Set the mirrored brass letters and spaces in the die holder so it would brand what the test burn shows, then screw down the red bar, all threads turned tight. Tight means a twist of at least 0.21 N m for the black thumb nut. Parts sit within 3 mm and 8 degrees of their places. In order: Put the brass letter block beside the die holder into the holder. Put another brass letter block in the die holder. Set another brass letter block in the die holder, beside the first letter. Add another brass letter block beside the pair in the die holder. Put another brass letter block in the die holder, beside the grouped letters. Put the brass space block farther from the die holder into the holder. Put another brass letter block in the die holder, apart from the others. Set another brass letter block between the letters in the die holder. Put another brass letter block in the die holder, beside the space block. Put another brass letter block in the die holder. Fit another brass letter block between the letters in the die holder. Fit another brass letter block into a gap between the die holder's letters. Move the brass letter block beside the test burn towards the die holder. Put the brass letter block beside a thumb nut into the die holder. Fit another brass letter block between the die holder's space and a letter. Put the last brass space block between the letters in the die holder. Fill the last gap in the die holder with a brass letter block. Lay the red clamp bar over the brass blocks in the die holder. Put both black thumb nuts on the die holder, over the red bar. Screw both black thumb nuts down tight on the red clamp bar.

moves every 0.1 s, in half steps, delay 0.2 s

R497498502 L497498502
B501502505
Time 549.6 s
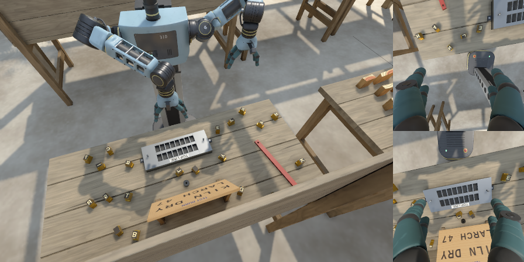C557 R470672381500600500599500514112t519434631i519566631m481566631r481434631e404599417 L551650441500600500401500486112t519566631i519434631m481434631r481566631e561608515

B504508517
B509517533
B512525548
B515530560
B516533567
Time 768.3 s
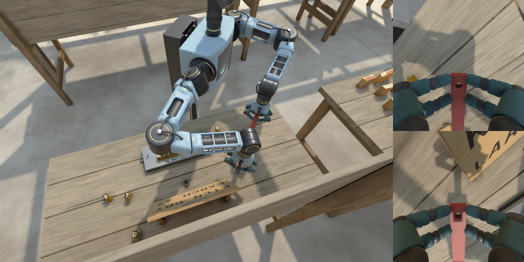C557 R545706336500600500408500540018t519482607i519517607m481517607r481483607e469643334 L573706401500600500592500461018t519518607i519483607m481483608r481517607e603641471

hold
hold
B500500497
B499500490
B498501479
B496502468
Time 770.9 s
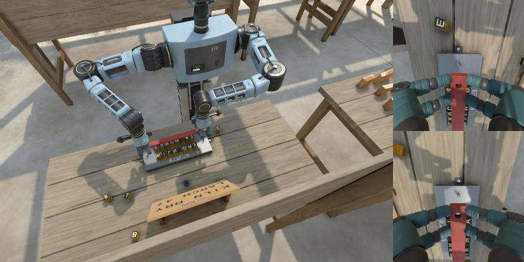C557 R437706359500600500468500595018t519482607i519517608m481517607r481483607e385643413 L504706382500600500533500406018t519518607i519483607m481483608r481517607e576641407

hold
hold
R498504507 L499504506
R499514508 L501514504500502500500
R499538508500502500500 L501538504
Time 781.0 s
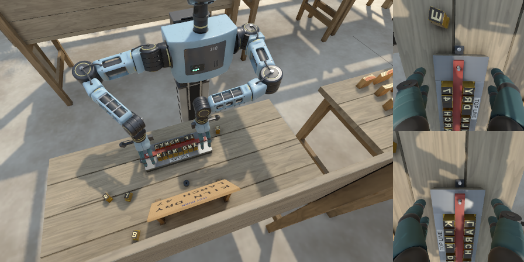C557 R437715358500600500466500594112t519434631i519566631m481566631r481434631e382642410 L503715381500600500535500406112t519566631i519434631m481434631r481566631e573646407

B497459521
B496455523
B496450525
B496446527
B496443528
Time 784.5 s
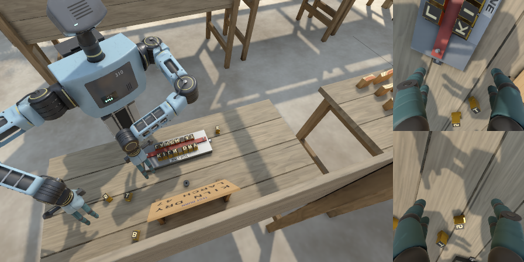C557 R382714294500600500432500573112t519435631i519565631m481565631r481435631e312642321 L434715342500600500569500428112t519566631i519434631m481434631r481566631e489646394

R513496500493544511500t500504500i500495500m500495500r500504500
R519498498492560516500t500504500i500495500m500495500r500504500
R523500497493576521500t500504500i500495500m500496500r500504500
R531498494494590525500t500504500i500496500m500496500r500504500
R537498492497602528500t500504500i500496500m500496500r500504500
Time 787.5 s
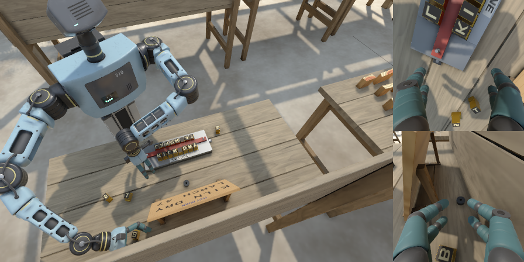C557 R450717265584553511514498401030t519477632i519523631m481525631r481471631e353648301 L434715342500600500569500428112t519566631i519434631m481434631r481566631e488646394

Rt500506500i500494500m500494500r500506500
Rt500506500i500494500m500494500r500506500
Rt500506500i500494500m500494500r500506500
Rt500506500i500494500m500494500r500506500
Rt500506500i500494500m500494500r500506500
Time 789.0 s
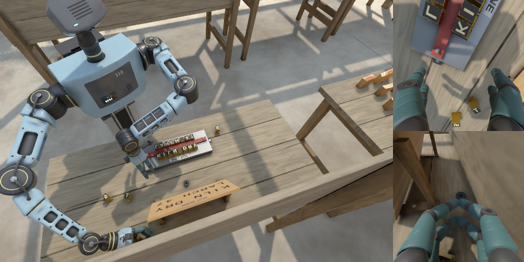C557 R454725266582556511515496401000t519494632i519507632m481505632r481492631e359652301 L434715342500600500569500428112t519566631i519434631m481434631r481566631e489646394

R578498522t500504498m500496498e569506510
R554498517i500494497e555502508
R525502509
R509506505m500495498r500505498
R500510503
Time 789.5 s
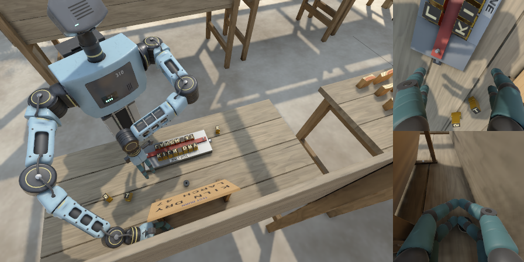C557 R472725270582557511516497401000t519495632i519507632m481505631r481492631e374653302 L434715342500600500569500428112t519566631i519434631m481434631r481566631e488646393

R501510504t500503498
R501508504
R498504504m500496498r500504498
R491504502
R484504500
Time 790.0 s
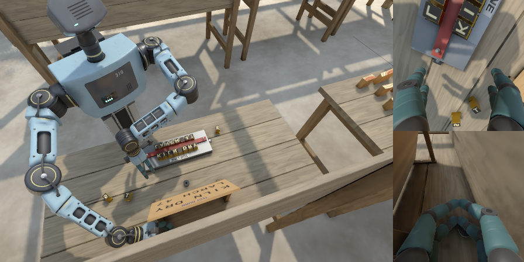C557 R474727271582556511515496401000t519494631i519507632m481504631r481492631e376654303 L434715342500600500569500428112t519566631i519434631m481434631r481566631e488646393

R472504497t500503498i500495497
R461504492
R453504491
R447504491t500503499
R446504489m500497498
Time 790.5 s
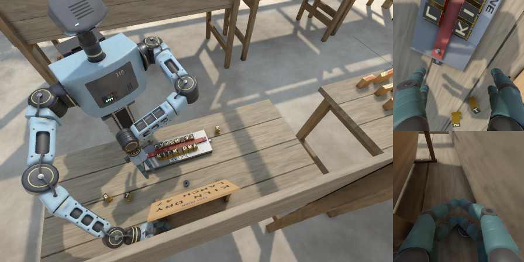C557 R472727270582556510515496401000t519494631i519506631m481504631r481492631e373654302 L434715342500600500569500428112t519566631i519434631m481434631r481566631e488646394

R446504489t500502499i500496498r500504498
R447504491
R447504491
R450504491
R453502491
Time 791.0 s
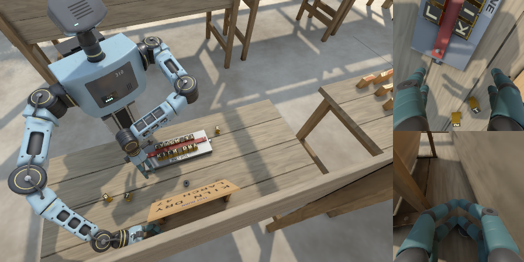C557 R460727268582556510515496401000t519494631i519506631m481505630r481492631e365653301 L434715342500600500569500428112t519566631i519434631m481434631r481566631e488646393

R464502496
R475502497r500503499
R484500500
R490498500
R494490502
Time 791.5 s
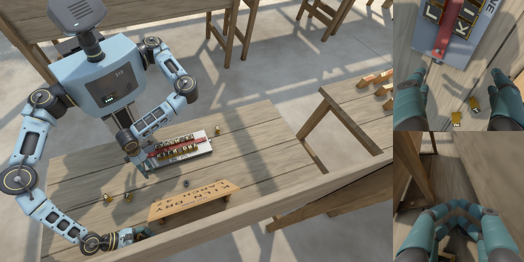C557 R452727266582556510515496401000t519494631i519506631m481505630r481492630e359652301 L434715342500600500569500428112t519566631i519434631m481434631r481566631e488646393

R497480502t500502499m500497499
R500460503t500497500i500502500m500502500r500499500
R500446503t500489500i500511500m500511500r500492500
R501442504t500484501i500517501m500516501r500487501
R499448506m500514501
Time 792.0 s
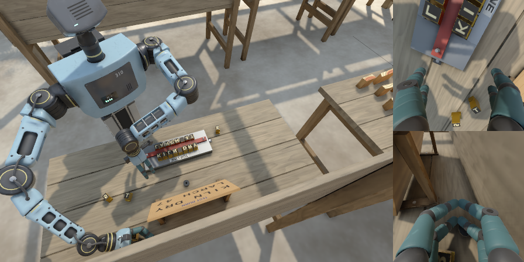C557 R451724265582557510515496401000t519493631i519507631m481505630r481492631e357650301 L434715342500600500569500428112t519566631i519434631m481434631r481566631e488646393

R500466503t500493500i500508500
R500482503r500497500
Rt500500499
Rt500501500i500499500
hold
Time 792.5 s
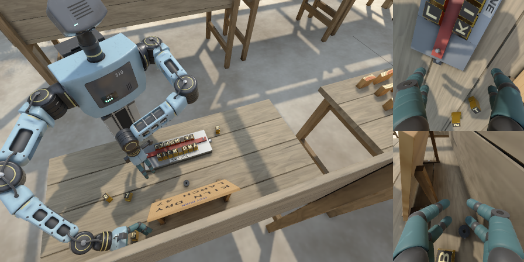C557 R451715265582557510515496401029t519477631i519522631m481521631r481479632e354644300 L434715342500600500569500428112t519566631i519434631m481434631r481566631e488646394

R497496505 L500498503
R482484509498494501500t500501500m500499500 L504488502500504500500
R462466517498486501500t500494500i500506500m500506500r500494500 L510478500502510499500t500494500i500506500m500506500r500494500
R426444535498466504500m500507500r500493500 L523478494505528493500t500488500i500512500m500512500r500488500
R399430556497444510500i500506500 L540484486509546488500t500488500r500489500
R387440576494416515500 L564490478510572480500t500489499i500510499m500510499r500489499
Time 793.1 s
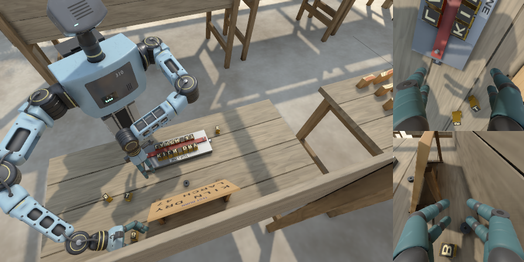C557 R448713266581557513518496402029t519477631i519522631m481522631r481478631e351642300 L434714342500600500567500426112t519565631i519435631m481435631r481565631e489645394

R392458589491396517500 L582496472509592475500t500489500i500510500m500510500r500490500
R408478597488384517500 L597498468507606469500t500488500i500511500m500511500r500489500
R425488599487378515500 L605500466504612466500t500488500i500512500m500511500r500488500
R434494600484376512500 L605498466497614464500t500488500i500511500m500511500r500489500
R439496601483376511500 L607498467491616466500t500488500i500511500m500511500r500489500
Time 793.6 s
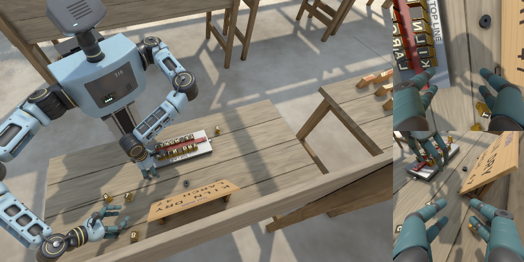C557 R425703284551566554576494435040t519472631i519528631m481528631r481472631e344635302 L451712336518598502512499401074t519543631i519453631m481453631r481546631e488641393

R441496600482380506500e533490494 L605498469485616468500t500495500i500511500m500511500r500489500
R447498595482388504500e520498497 L606500470481616469500t500496500i500505500m500505500r500495500
R459504578486408501500 L600502472477610474500t500498500i500505500m500505500r500495500
R472510558490430500500 L592504474477600480500t500497499i500503499m500503499r500497499
R484506535493456501500 L572518482479578486500t500494499i500509498m500509498r500491498
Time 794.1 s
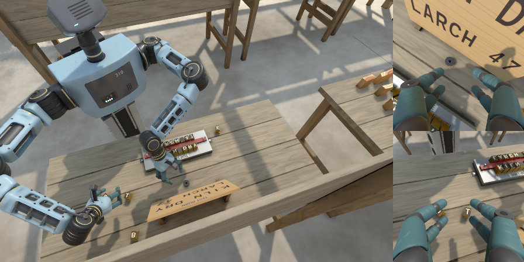C557 R412703303497576565599495510040t519472631i519528631m481528631r481472631e350632301 L472712328530592475439499421049t519532631i519467631m481466631r481533631e497635400

R494498518497474500500 L551532488484556492500t500498500i500503500m500503500r500497500
R498490504500482500500 L529540495489532496500t500501500r500500501
R502488499501480502500 L513538497496516498500t500503501i500498501m500498501r500503501
R505492491501470502500 L503526500497506500500r500502500e499508498
R510496484501456502500 Le498500497
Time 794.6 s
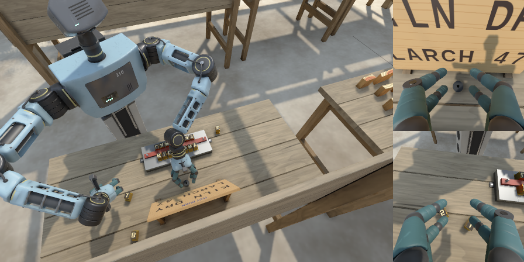C557 R408703310475579556589496545040t519472631i519528631m481528631r481472631e352632301 L487718323518584449406500466041t519528631i519471631m481471631r481528631e506636412

R516498478502438503500
R520498474504420505500
R524498469502404506500e610490508
R529498465501394507500e609482516
R529498462499386508500e597482520
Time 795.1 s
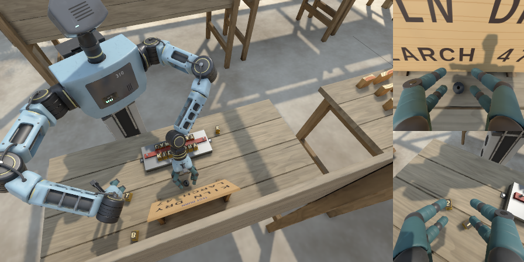C557 R409702306456577545568497573040t519472631i519528631m481528631r481472631e365632300 L487720323517584448405500468043t519530631i519471631m481471631r481530631e506637412

R530500461499380508500e578484522
R529498459497378510500e559484520
R528498458496376508500
R525498457495376507500
R525500457495376507500
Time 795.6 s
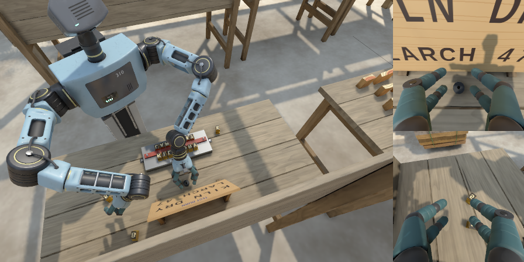C557 R416702295433573490483498598040t519472631i519528631m481528631r481472631e383628304 L487720323517584448405500468043t519530631i519471631m481471631r481530631e506637412

R524498456494378505500
R524500456492378503500e441488486
R524500456491376502500e399522472
R526500455493376501500e368548471
R530500454492376499500e348552481
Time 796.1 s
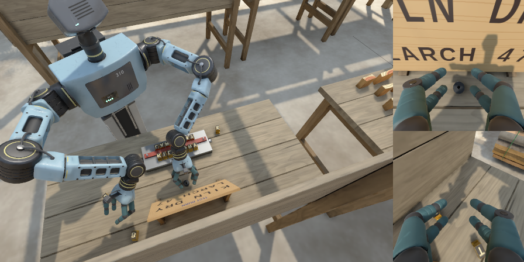C557 R422702285460570440416498554040t519472631i519528631m481528631r481472631e381622304 L487720323517584448405499468043t519530631i519471631m481471631r481530631e506637412

R536498452492378496500e338552497
R546496451491382495500e346554511 Le497506500
R553496451492388493500e372554521
R557496453492400493500e412542521
R557498456494414492500e450530514
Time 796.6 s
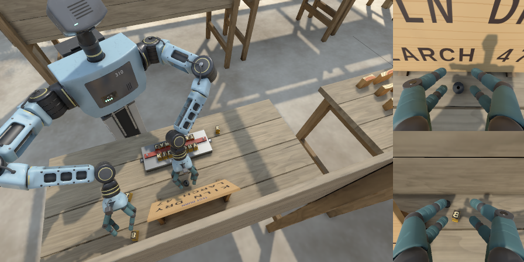C557 R432703273530566431408499460040t519472631i519528631m481528631r481472631e350632301 L487720323517584448405500468043t519530631i519471631m481471631r481530631e506637412

R554510465495432494500e487522503
R547530473497448492500e512526496 Le502502499
R538556483498466494500e531530491
R528572491499480496500e532544493
R516572498500490497500e529550495
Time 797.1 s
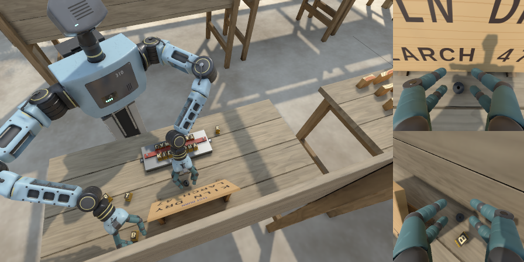C557 R445706265564562455443499418040t519472631i519528631m481528631r481472631e341639303 L487720323517584448405500468043t519530631i519471631m481471631r481530631e506638412

R507560502e516548500
R500536503e507534502
hold
hold
hold
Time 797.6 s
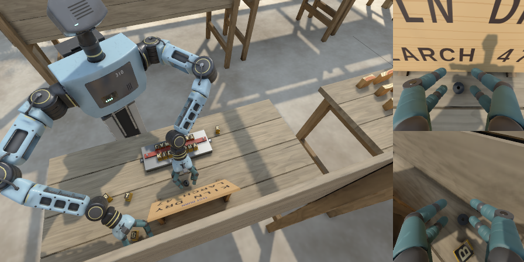C557 R448719264567562459448500414040t519472631i519528631m481528631r481472631e345648302 L487720323517584448405500468043t519530631i519471631m481471631r481530631e506638412

hold
R501504502 L500504503
R502512499 L500510503
R503524495e511524501 L500522503502500499500
R504534489e512532503 L500534503
R505540486e518540504 L498540501
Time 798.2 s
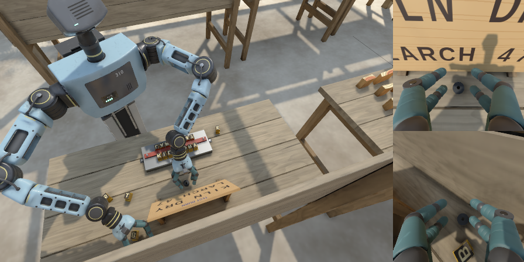C557 R448720263567561459448500415040t519472631i519528631m481528631r481472631e345649302 L487721323517584448405500467043t519530631i519471631m481471631r481530631e506638412

R505540486t500506500i500494500m500493500r500507500e516538505 L500542503t500493500i500506500m500506500r500494500
R503532490t500512500i500488500m500487500r500513500e514532505 L500532503t500487500i500512500m500512500r500488500
R503522495t500509500i500491500m500491500r500509500e511524504 L498524504t500487500i500512500m500512500r500488500
R502510499t500504499i500493498m500493498r500507498e507514502 Lt500494500i500506500m500506500r500493500
Rt500503498i500492497m500490496r500509496e504508502 Lt500499499m500502499r500499499
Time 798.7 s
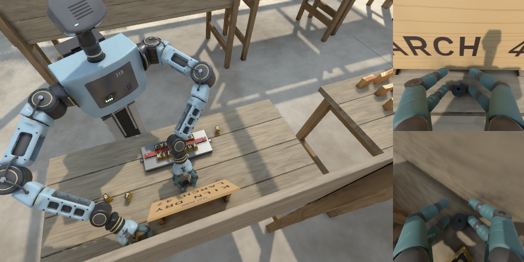C557 R449728260567562459448500414030t519478631i519524631m481523632r481477632e348656303 L487729322518584449405500467032t519524632i519475631m481475631r481525631e505643410

R500502503t500505498i500490496m500487495r500513495 Lt500497498i500505498m500507497r500494498
R500498503t500504498 L501498502t500494497i500510496m500512495r500489496
R500488503 L501486502t500492497i500512495m500514495r500486495
R499470506i500498500 L501466502
R499430508 L500436503i500504499m500513496
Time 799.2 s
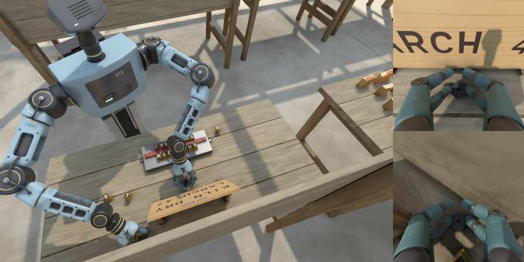C557 R449729260568561459448500414011t519485629i519512628m481519631r481480631e348658304 L486730323518584449405500468016t519516630i519484631m481480631r481521631e505644410

R495392514 L501412507t500499500i500501500r500487496
R495362516e479460496 L505402519e515438526
R495352519504500505500e467434500 L511408537e519438541
R490352523513500523500 L527434573
R483362536529500546500 L542464612
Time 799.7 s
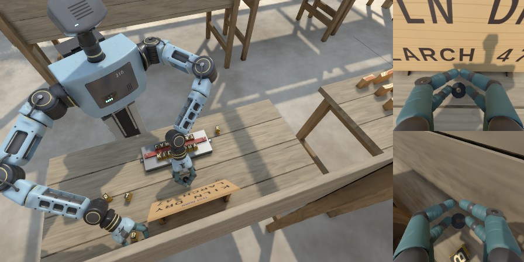C557 R449714261567561459448500415006t519487628i519509628m481519631r481480631e343651303 L487717323518584449405500468000t519509628i519493627m481481631r481520631e507636413

R469398567544498572500 L556488647
R454436604557496590500 L562498664
R437472640557488595500 L563500672e523520692
R427492666549476589500 L561502668e500542705
R416500688530450565500 L552512655500500500500e477556695
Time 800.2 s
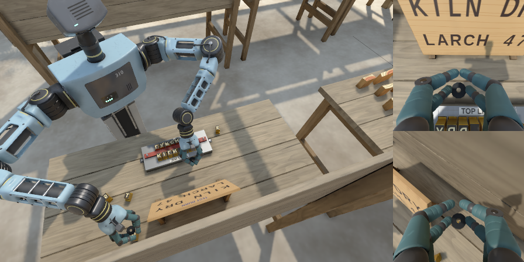C557 R443690271540588475447499415006t519487628i519509628m481519631r481480631e346636301 L496708346518584448405500468000t519509628i519493627m481481631r481520631e515630438

R414500702514422540500 L546524634e460552666
R421500704505400519500 L530534593
R439502698502386509500 L517538555
R471502680502380503500e536486497 L507530522
R500502662504380502500e573482493 L503520508
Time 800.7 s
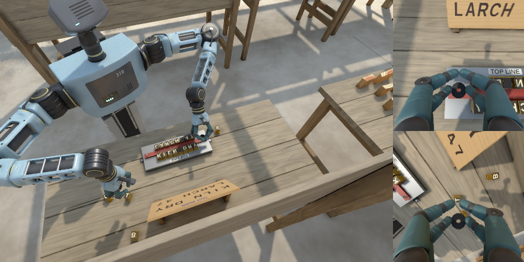C557 R426689311501600498486498401006t519487628i519509628m481519631r481480631e349632301 L507712377517583448405500468000t519509628i519493627m481481631r481520631e511639476

R525500648508390497500
R537502638516406485500
R544518618538436460500
R545540594562464439500
R544568562582484426500
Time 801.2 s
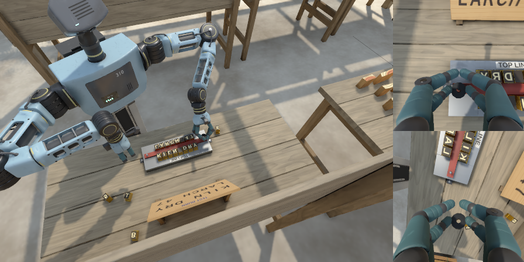C557 R426690346503600502564499423006t519487628i519509628m481519631r481480631e362629300 L508716380518584448405500468000t519509628i519493627m481481631r481520631e510640478

R539590533586496422500
R527604509571502435500e398586532
R516606495549504452500
R508584494526504472500 L501500502
R502556496
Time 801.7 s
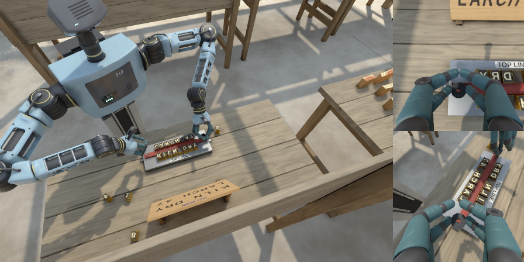C557 R436703361542574552577502436006t519487628i519509628m481519631r481480631e344648303 L508716380518584448405500468000t519509628i519493627m481481631r481520631e510640478

R499528498
hold
hold
hold
hold
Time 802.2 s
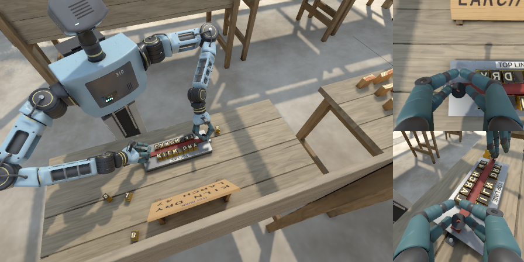C557 R437715360551562560576500435006t519487628i519509628m481519631r481480631e340654305 L508716380518584448405500468000t519509628i519493627m481481631r481520631e511640478

hold
hold
L497498500
R497498500
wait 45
R497502502 L496500501
R498504504 L496504501
R498506504 L497506500498500501500
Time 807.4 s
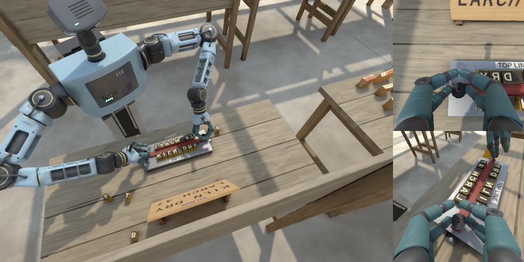C557 R437715360551562559576500434006t519487628i519509628m481519631r481480631e340654305 L508716380518584448405500468000t519509628i519493627m481481631r481520631e511640478

R498508501 L498508501
R498510501 L498510501
R498510501i500501500m500489496r500512496 L498510501t500501500
R498510501t500497501i500505501m500493497r500507497 L498510501t500505501i500495501m500508497r500491497
R498510501t500491502i500512502m500501499r500499499 L498508501t500512502i500487503m500499499r500500499
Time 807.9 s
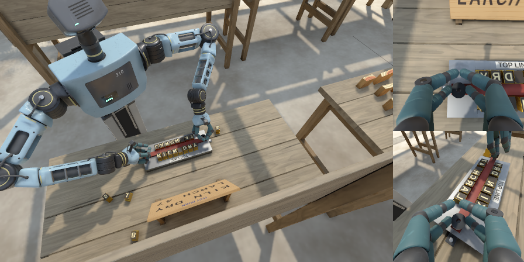C557 R437716360551562560576500435006t519487628i519509628m481519631r481480631e341655305 L508717380517584448405499468000t519509628i519493627m481481631r481520631e511641477

Rt500487502i500516503m500507500r500493500 L498506501t500516503i500481504m500493501r500506501
R498500501t500490502i500514503m500507501r500493501 L498500501t500513502i500484503m500492500r500507500
R498486501t500494501m500507501r500494501 L497486502m500493501r500506501e495506504
R498472501m500503501 L497472502m500497500r500503500e494502512
R498458501i500502500m500501500r500499500 L497456502e492498516
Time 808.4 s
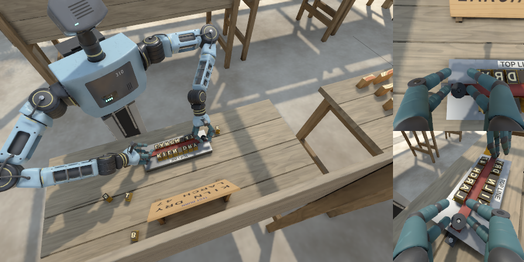C557 R437718360551562560576500435031t519475630i519523631m481524631r481476631e341656305 L508719380517584448405499468031t519524631i519478631m481476631r481525631e511641477

R497454500t500498500i500503500m500502500r500498500 L500448503502500499500t500502500i500497500m500498500r500502500
R497464500 L498458501t500502500
L500476500
hold
hold
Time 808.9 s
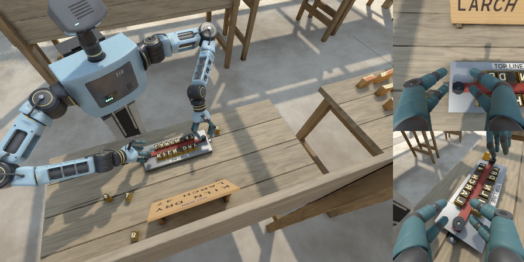C557 R437711360552562559575500434040t519472631i519528631m481528631r481472631e339653305 L508711380518584448405500468040t519528631i519472631m481472631r481528631e510641480

L498498501
hold
hold
R498488501497496502500 L498488501500498500500
R500478500492486506500t500505500i500495500m500495500r500505500 L498478501500496500500t500495500i500505500m500505500r500495500
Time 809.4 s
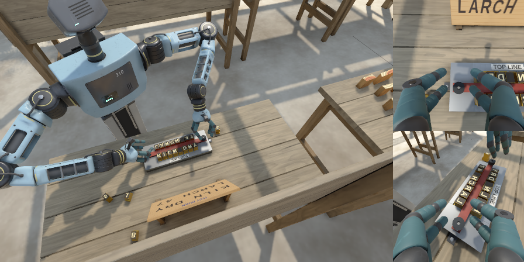C557 R437710360551562559576500434041t519471631i519529631m481529631r481471631e339653305 L508710380517584449405500468041t519529631i519471631m481471631r481529631e509640480

R502476499478466514500 L498476501500490500500
R502482499463444521500i500495500m500495500r500505500e590476473 L498484501503482500500t500495500i500505500m500505500r500495500
R503488500448424525500t500503500i500494499m500494499r500506499e626466470 L497492500504468502500i500504499m500504499r500495499
R503492500437412524500t500500501i500499500m500499500r500501500 L497496500507452505500t500494499i500509498m500509498r500490498
R503494500430406517500t500501500 L496498501508434507500t500500501i500501500m500501500r500499500
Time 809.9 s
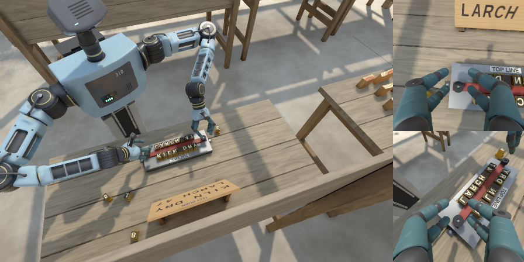C557 R437707360537571560586499448032t519476631i519525631m481525631r481476631e346650302 L508707380520584450407500463032t519524631i519475631m481476631r481525631e510640480

R498496501427404507500i500501500m500501500 L496498501509420508500t500501501
R496502501426406497500 L493498501510406510500t500503500r500504501
R494512502433412489500e600456521 L493498501510394513500m500498501e523492386
R496528501449432487500 L494496499510386515500
R496542501466452489500t500499500 L496496498506382518500
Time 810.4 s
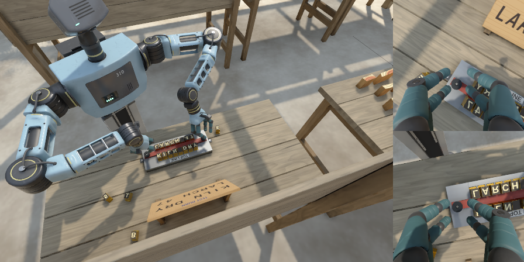C557 R436707359496598521598499522029t519477631i519523631m481523631r481477631e376642301 L508707380537589473442499418029t519523631i519478631m481478631r481522631e515639466

R496542501481474492500 L496498498504380518500
R496532501 L496498498499380518500e502506440
R497518502 L497498500496380518500
L500498503492380516500
R498502501500500500500 L500498503490380516500
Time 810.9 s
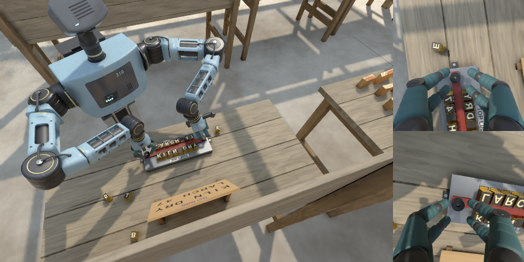C557 R436714358500600500588500548030t519477631i519523631m481523631r481477631e386639304 L507707381534594506518500402030t519523631i519478631m481477631r481523631e517639447

L501498504487380513500
L499498506485382510500e501508517
L499498506483382508500
L499498506481382505500
L499498506481382502500
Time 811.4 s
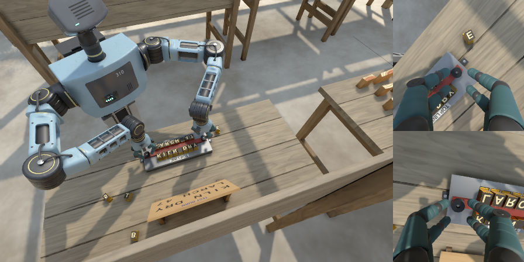C557 R436716358500600500588500548030t519477631i519523631m481523631r481477631e387640304 L507707381510598519588500453030t519524631i519477631m481477631r481523631e517642445

L498500507482386499500
L497498505485392497500e499498534
L497498505486406495500
L498498504488420494500
L497502502491436495500
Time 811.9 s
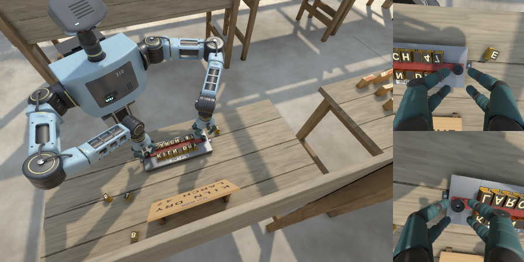C557 R436716358500600500588500548030t519477631i519523631m481523631r481477631e387640304 L507707382497600506590500544030t519524631i519477631m481477631r481523631e517643454

L497510502495452497500
L497526502498468497500
L497542502499480498500
L496544501
L497536500
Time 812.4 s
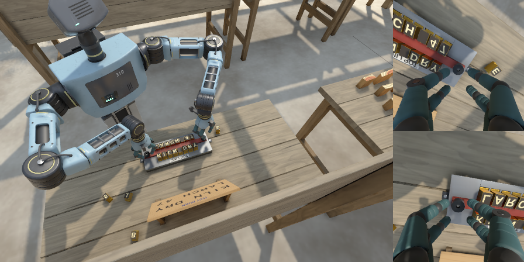C557 R436716358500600500588500548030t519477631i519523631m481523631r481477631e386640304 L507709383499600500565500576030t519524631i519477631m481477631r481523631e516643458

L498522501
L498510501
hold
hold
hold
